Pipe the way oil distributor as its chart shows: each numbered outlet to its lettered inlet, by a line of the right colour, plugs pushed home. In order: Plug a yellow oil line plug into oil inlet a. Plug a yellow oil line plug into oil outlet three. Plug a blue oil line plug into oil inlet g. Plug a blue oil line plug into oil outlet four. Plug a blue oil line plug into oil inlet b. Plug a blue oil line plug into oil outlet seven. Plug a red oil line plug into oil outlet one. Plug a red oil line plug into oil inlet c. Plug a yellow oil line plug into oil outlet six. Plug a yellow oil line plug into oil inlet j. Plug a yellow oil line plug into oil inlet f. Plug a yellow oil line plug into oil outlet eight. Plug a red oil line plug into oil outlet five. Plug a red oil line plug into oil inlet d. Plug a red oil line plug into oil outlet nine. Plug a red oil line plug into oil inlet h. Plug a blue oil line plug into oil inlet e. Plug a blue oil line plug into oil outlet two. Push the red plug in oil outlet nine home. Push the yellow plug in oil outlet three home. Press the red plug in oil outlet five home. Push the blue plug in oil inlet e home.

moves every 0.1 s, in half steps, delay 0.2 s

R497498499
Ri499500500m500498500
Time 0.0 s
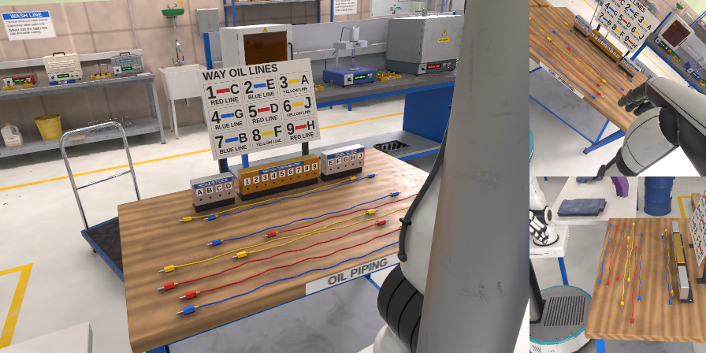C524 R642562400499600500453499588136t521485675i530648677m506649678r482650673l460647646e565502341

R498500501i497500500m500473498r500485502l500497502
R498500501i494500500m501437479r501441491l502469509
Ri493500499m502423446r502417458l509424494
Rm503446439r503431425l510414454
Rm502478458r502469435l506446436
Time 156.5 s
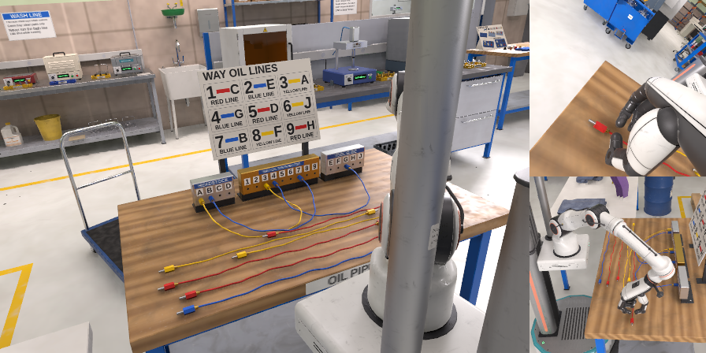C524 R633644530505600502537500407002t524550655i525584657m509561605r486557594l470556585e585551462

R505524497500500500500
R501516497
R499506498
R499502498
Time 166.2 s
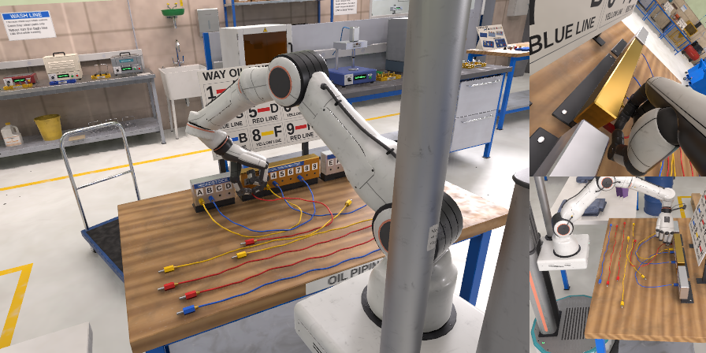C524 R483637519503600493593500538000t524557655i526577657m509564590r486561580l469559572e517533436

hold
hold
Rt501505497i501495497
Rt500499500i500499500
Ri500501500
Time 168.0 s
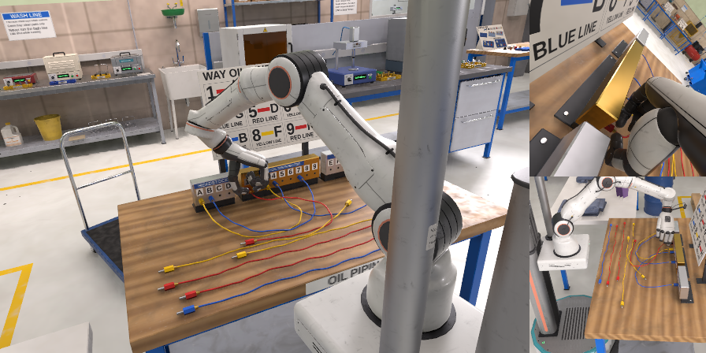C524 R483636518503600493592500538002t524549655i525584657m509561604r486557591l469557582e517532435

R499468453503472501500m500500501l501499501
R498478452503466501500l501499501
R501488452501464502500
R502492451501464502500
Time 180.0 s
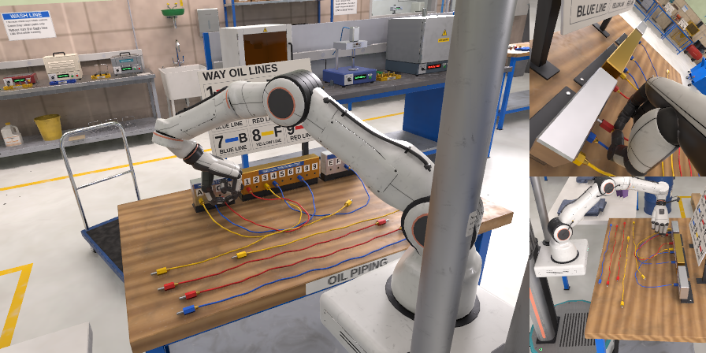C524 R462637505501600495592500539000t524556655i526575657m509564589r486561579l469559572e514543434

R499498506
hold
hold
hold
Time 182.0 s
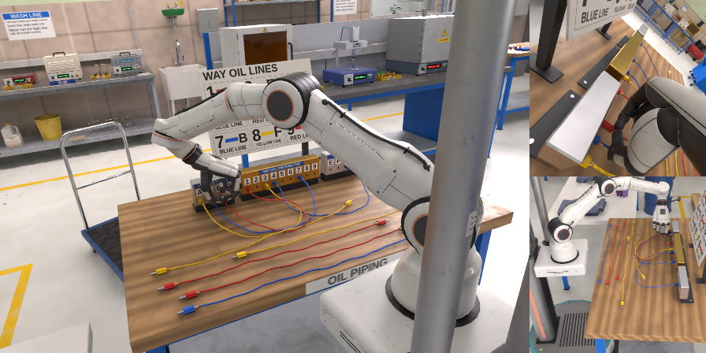C524 R461637506501600498592500539000t524556655i526575657m509564589r486561579l469559572e514543434

hold
R503496498
R506496494
R507498493
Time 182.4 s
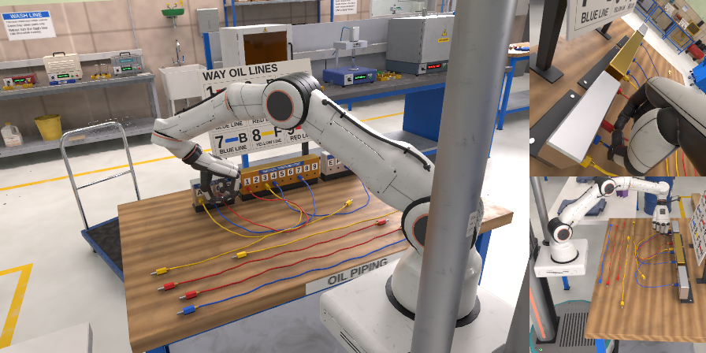C524 R461637506501600498592500539000t524556655i526575657m509564589r486561579l469559572e514543434

R507502496
R503500501
R499498503
R500498504
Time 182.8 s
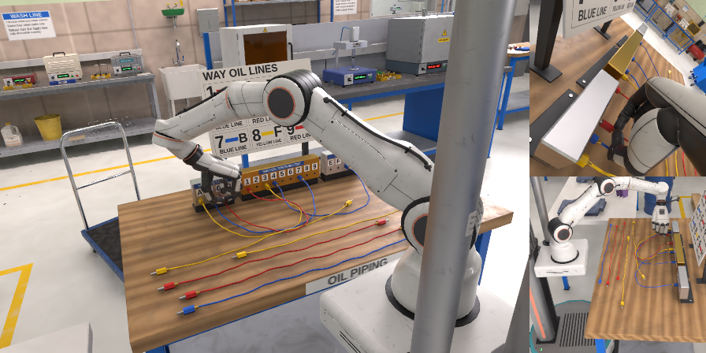C524 R462637506501600498592500540000t524556655i526575657m509564589r486561579l469559572e515542433

R502498506
R500498504
R501498502
hold
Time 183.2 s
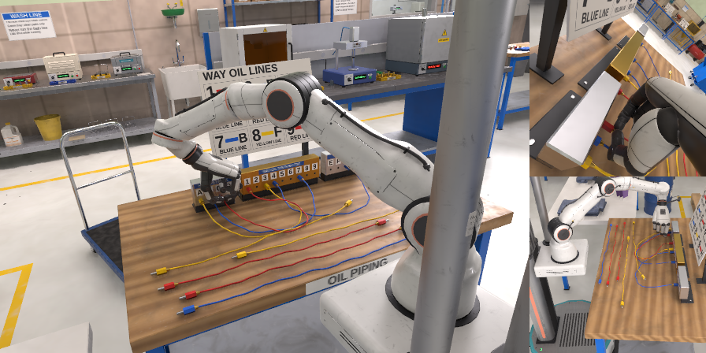C524 R461637507501600498592500539000t524556655i526575657m509564589r486561579l469559572e514543434

hold
hold
R501498502
R502498506
R499500510
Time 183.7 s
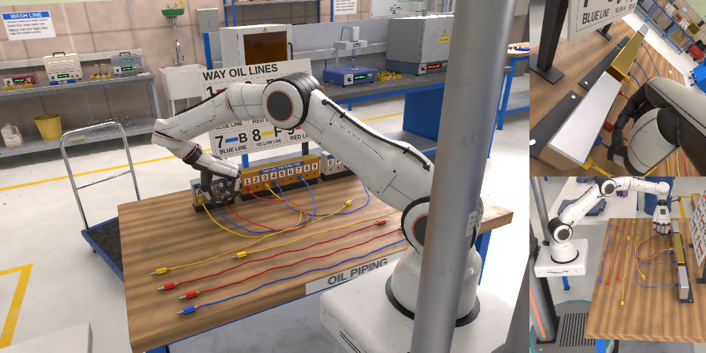C524 R461637507501600498592500539000t524556655i526575657m509564589r486561579l469559572e514544434

R497498514
R497498514
R498498515
R497498514
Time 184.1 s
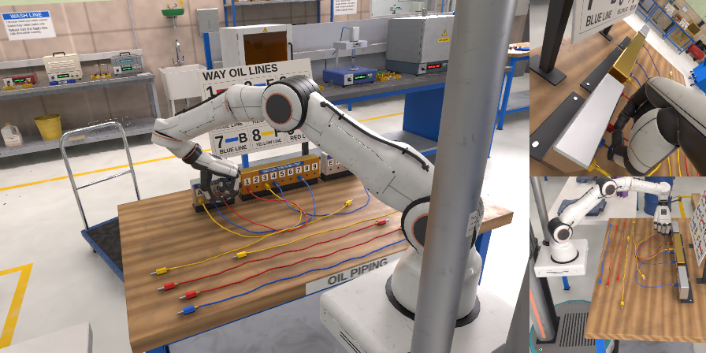C524 R461637509501600498592500539000t524556655i526575657m509564589r486561579l469559572e513546435

R496498512
hold
R500498507
hold
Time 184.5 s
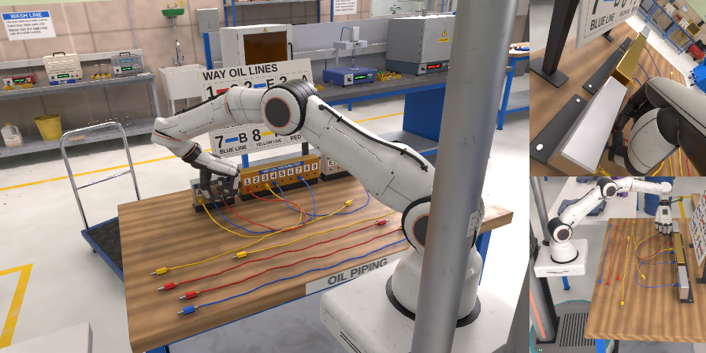C524 R460638510501600498592500539000t522555655i526575657m509564589r486561579l469559572e513547436

hold
Rt503509496
R500498504t501504498i501496498
Rt500499500i500501500
hold
Rt500498500i500502500
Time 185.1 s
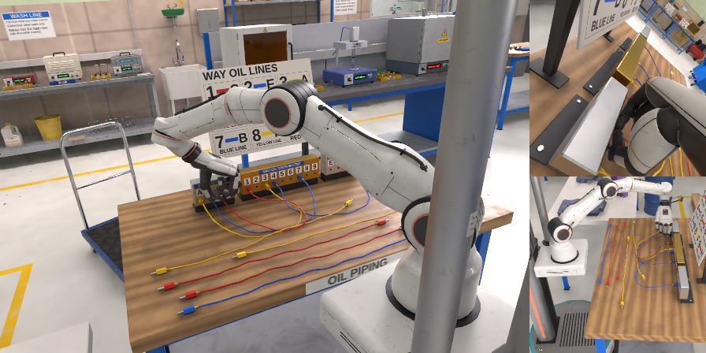C524 R460637511501600498592500539000t522555655i526575657m509564589r486561579l469559572e513547436

Rt500497500i500502500
Rt500495500i499504500
Rt501495500i499508500m500498507r500498506l501498505
Rt502497500i499508500m500499506r500498505l500498504
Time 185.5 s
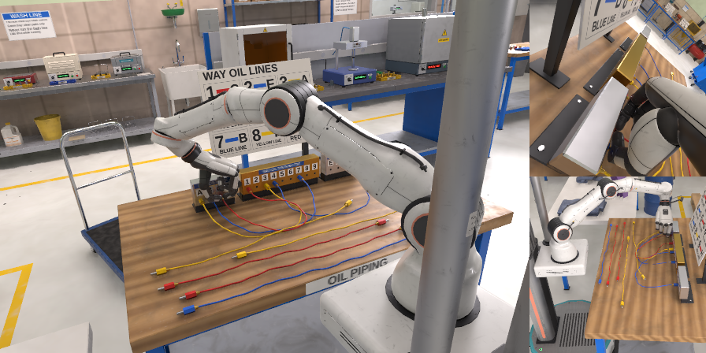C524 R460637511501600498592500539000t522552655i526578657m509564589r486561579l469559572e513547436

Ri499504500m500498512r500497509l501497508
Rt503500500i500500499r500500505l500499505
R502498499t504500500m500500507r500500505l501500504
R502498496i500498500m500500503r500500503l501500502
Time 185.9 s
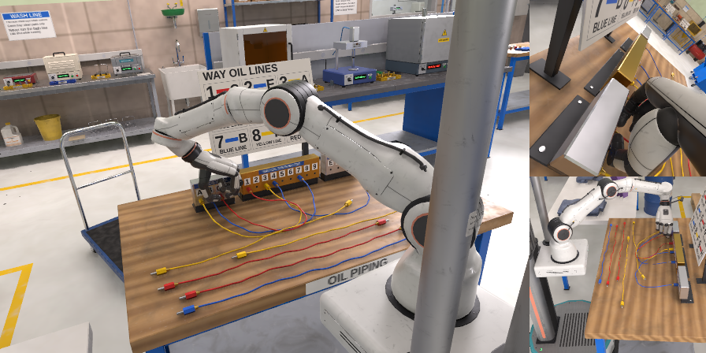C524 R460637511501600498592500540003t522549655i525586657m509561601r486558588l469556580e513547436

R504496491t504499500m499500503r500500503l501499503
R505492482i500499500r500500502l500500502
R505480466500494500500r500499502l500500502
R498464452500486500500t499500500m500501501
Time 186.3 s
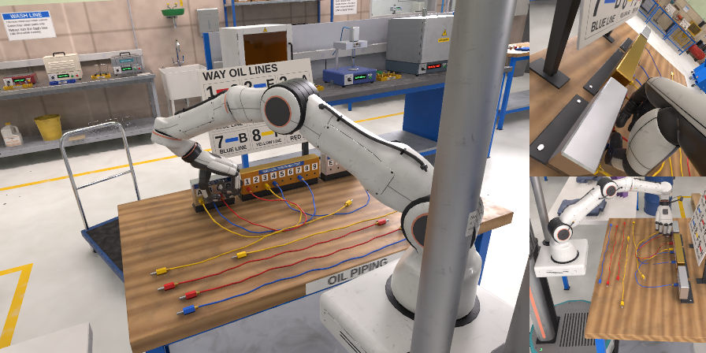C524 R460637509501600499592500540003t526549654i525584657m509561604r486559592l469556583e514545435

R493462443502476499500t498501500r500499501
R487476442502468499500
R484488441500464500500
R482492441501462502500
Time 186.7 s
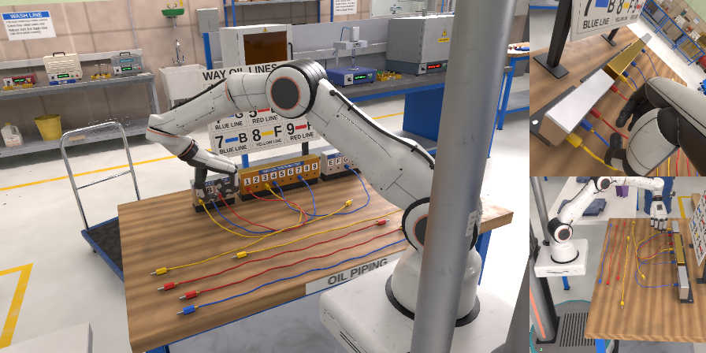C524 R458631498501600500583499555002t525550654i525585657m509562605r486557593l469556584e517534426

R480494439501462502500
R482496438501462502500
R482500441501464502500
R482500441499464503500
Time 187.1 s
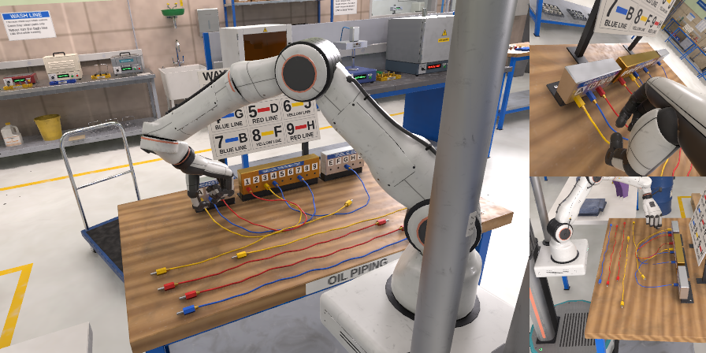C524 R453630485500600501563499577002t525550654i525585657m509562605r486557593l469556584e522524416

R482500441499462503500
R482500441499462503500
R482502441499462503500
R483502442499464503500
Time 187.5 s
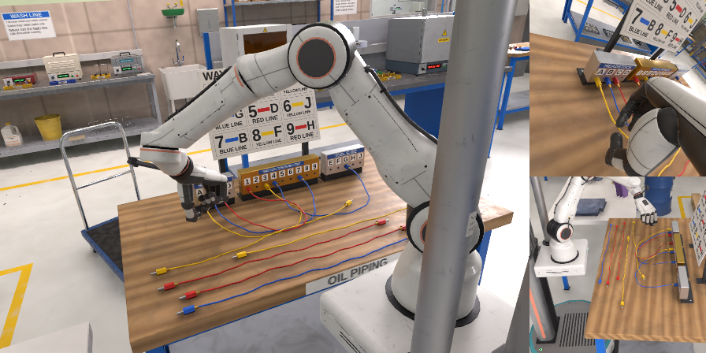C524 R448631472499600501538500592002t524550654i525585657m509562605r486557593l469556584e528518409

R482502441499464503500
R480504442499462503500
R481508443499462503500
R481510443499462503500
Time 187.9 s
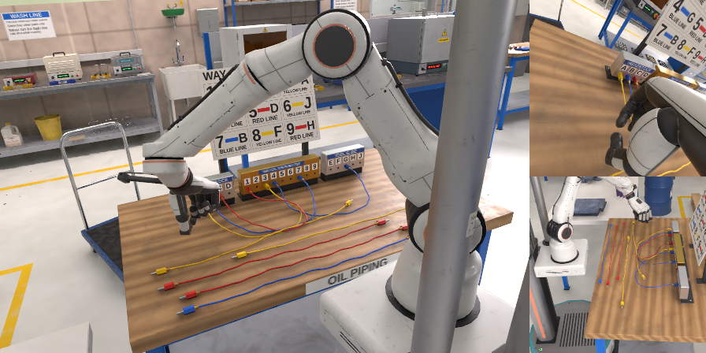C524 R444632459497600501510500599002t524550654i525585657m509562605r486557593l469556584e532514403

R479514445499464503500
R479518445498464504500
R482522452498466504500
R485526462498470504500
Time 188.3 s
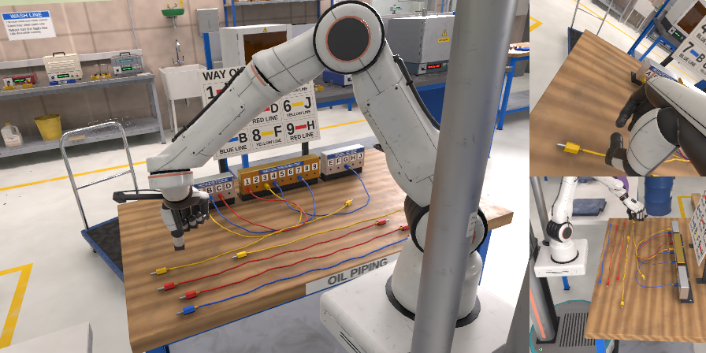C524 R438636446496600500482499598002t524550654i525585657m509562605r486557593l469556584e535512399

R490524473498480501500
R493520481498490501500
R496512490
R501504497
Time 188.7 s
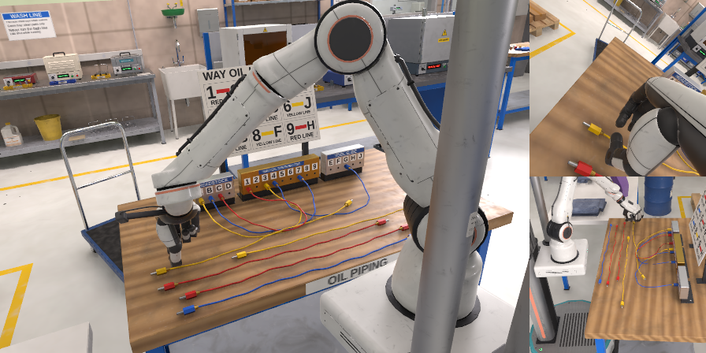C524 R435641439496600499466500594002t524550654i525585657m509562605r486557593l469556584e534513398

hold
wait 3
R501498502
R502498503
hold
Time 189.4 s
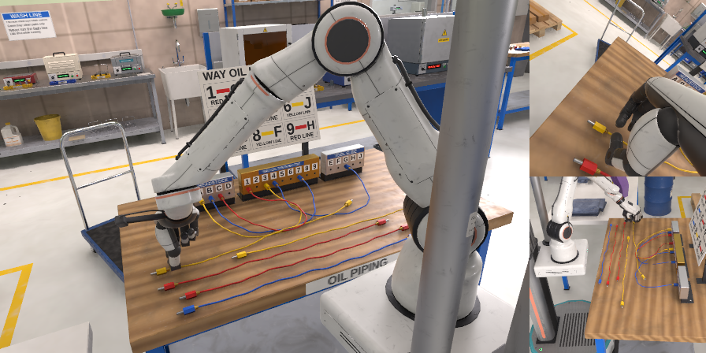C524 R435642439495600498466500594002t524550654i525585657m509562605r486557593l469556584e533513398

hold
R499506498501498502500
R495514496
R494524494500498500500
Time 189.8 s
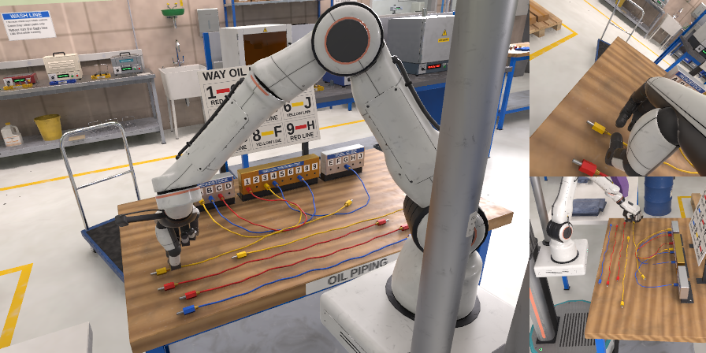C524 R435642440495600498466500594002t524550654i525585657m509562605r486557593l469556584e533513399

R494528494500496500500
R496526498
R500516500
R503508501
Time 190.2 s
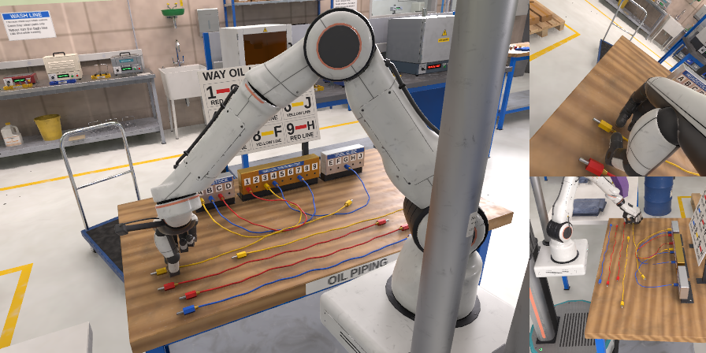C524 R433648438495600498464500593002t524550654i525585657m509562605r486557593l469556584e529515399

R502504499
hold
hold
R502496499
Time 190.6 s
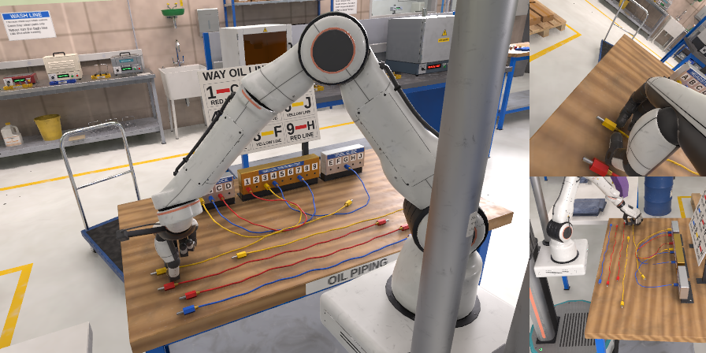C524 R433649439495600499464499593002t524550654i525584656m509562605r486557593l469556584e528516399

R502494499t500504500i500496501
R503494501
Rt500504500i501495500
Rt500503500i501494499
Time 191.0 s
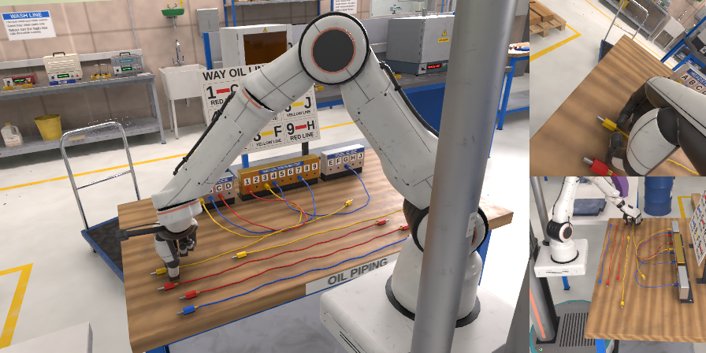C524 R433649439495600498464500593000t524553654i526582657m509562605r486557593l469556584e529516399

Rt500503500
Rt500503500i500495500
R502496499t500500499i500499499
R502494499t501503498i501496498m500500498r500500498l501500498
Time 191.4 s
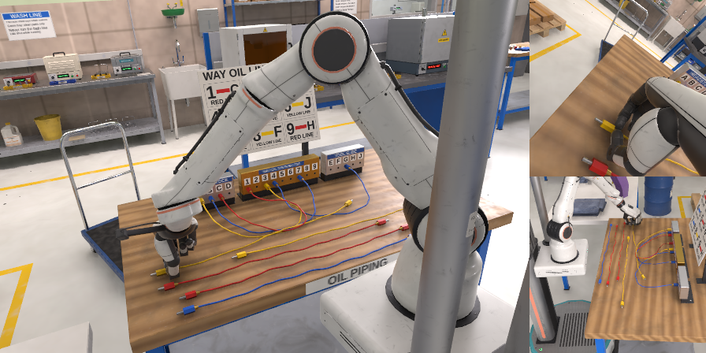C524 R433649439495600498464500593000t524555655i526577657m509562605r486557593l469556584e529516399

R502490499t501504498i501495497m500500496r500500496l501501497
R503478501m500500495r500500496l501501496
R503468501m500500495r500500496l500501497
R503462501t500505498i500495498m500500496r500501496l500501497
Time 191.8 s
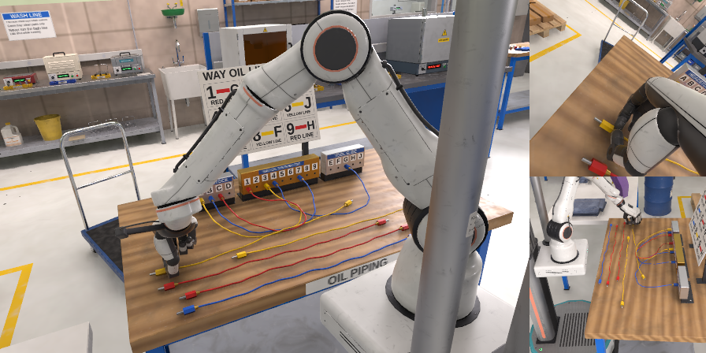C524 R433646439495600498464500593000t525556654i527576656m509562601r486557590l470556581e530515399

R502462499i501495498m500500496r500501496l500501497
R502476499t501506497i501494497m500500496r500501497l500501497
Rt501507497m500501496r500501497l500500497
hold
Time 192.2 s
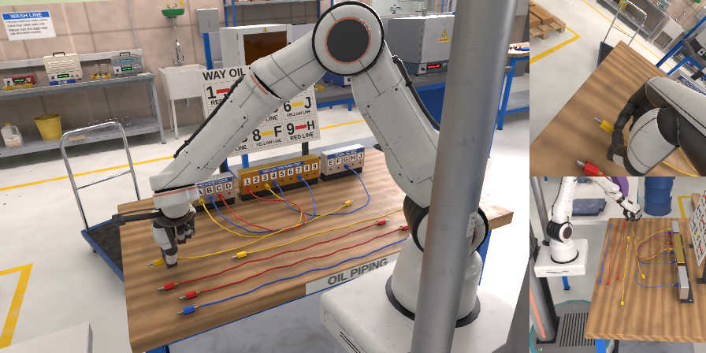C524 R433639438495600498464499593000t524556655i527575656m509562596r486558585l469558577e534512398

Rt501509496i501493496m500501497r499501497l501501498
hold
R508496505500502500500t501509495i502491495m500501497r500501497l500501498
R516494511500504500500
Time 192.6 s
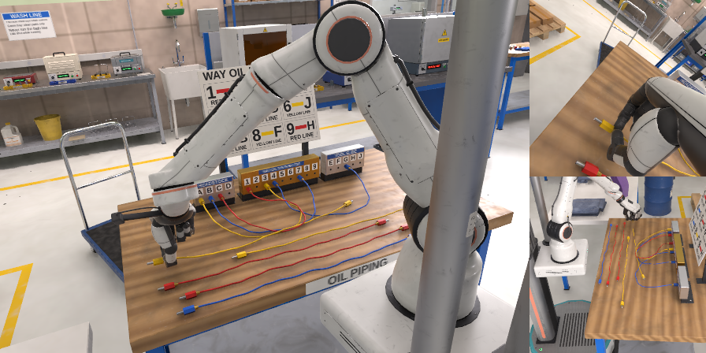C524 R433640438495600498464500593000t524556655i526575657m509563592r485559582l469559575e534513398

R532492520501512502500m500500498r500502498l500500498
R548490531501520502500
R563486540500528500500
R576482549501534497500
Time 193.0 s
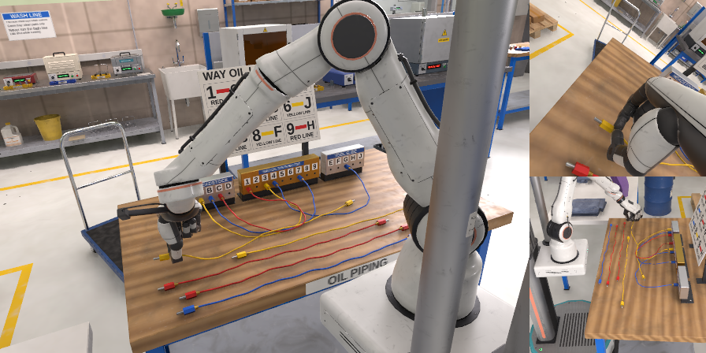C524 R439638443494600499472499596000t524556655i527575657m509564590r486561580l469559572e537511399

R582480555502536496500
R586480557502538496500
R583482556501538497500
R583486556502538496500
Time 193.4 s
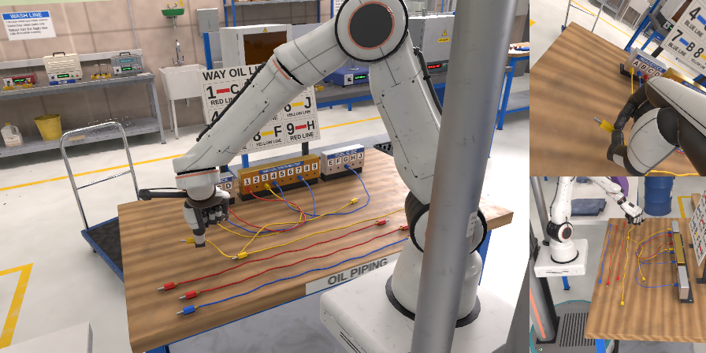C524 R457634455495600501499499600000t524556655i527575657m509564589r486561580l469559572e544508400

R584486558502540496500
R583488556502540496500
R586490557502538496500
R586490557502538496500
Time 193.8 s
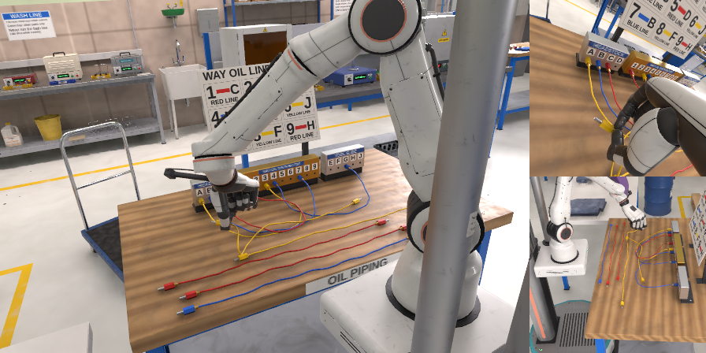C524 R475631467496600503528498596000t524556655i527575657m509564589r486561580l469559572e550506402

R584492558502538496500
R584494558502538496500
R584496558501538494500
R587498559501540494500
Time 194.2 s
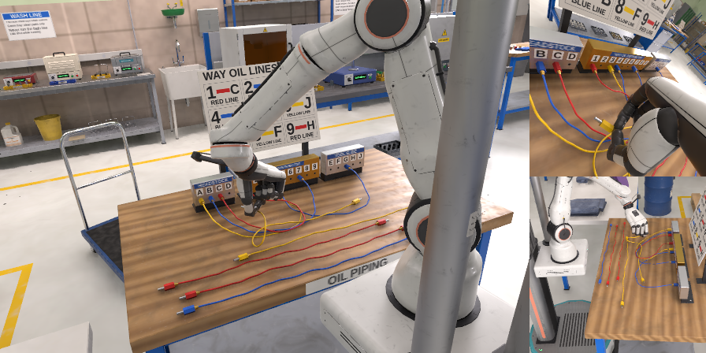C524 R493630480498600504554498584000t524556655i527575657m509564589r486561580l469559572e553506405

R584500558501540497500
R584500558501538497500
R584502558501538494500
R583504556501538494500
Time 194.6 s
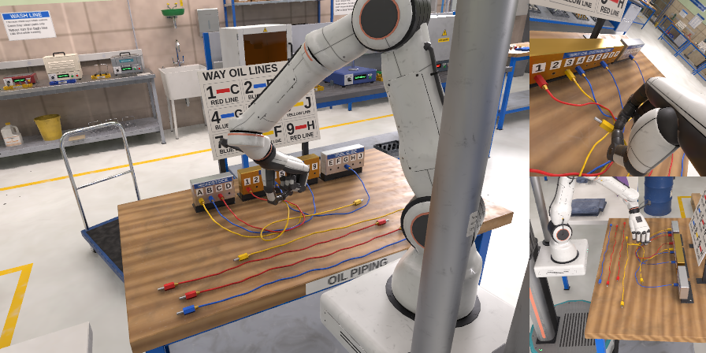C524 R512630493501600503576498565000t524556655i527575657m509564589r486561580l469559572e553507411

R575502552502534496500
R563502543502528496500
R546500532501520497500
R532502520501512497500
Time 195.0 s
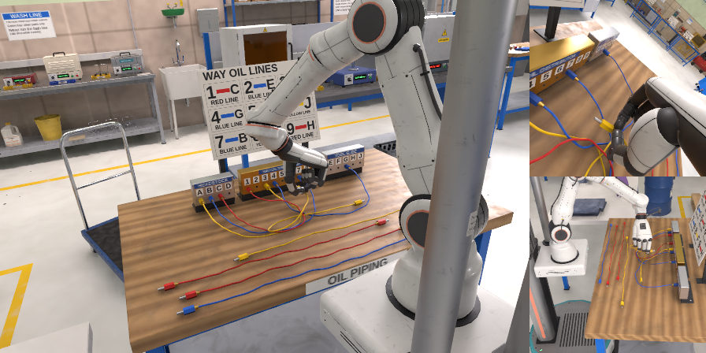C524 R528631504503600503590496543000t524556655i527575657m509564589r486561580l469559572e553509419

R515500509
R506498501502502499500
hold
hold
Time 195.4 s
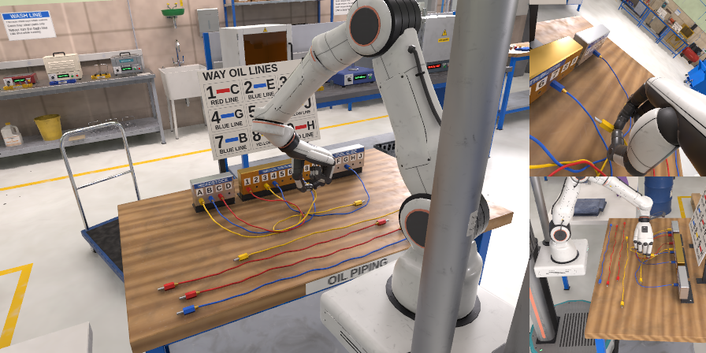C524 R532631507504600502592495538000t524556655i527575657m509564589r486561580l469559572e553510421

hold
R502500499
hold
R502500499
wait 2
